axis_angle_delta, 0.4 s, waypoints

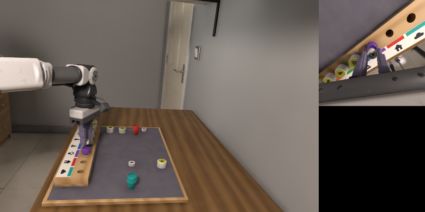R 587 -61 96, 1 0 -100, -64 -77 -1, 21. Base. Camera 478 -851 459, 41 87 -28, 91 -41 9

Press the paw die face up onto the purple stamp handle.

position: 0.0 0.0 -2.3; rotation: 0.68 -0.71 0.18 0.1; gripper: 0.0
base: 0.0 0.0 0.0
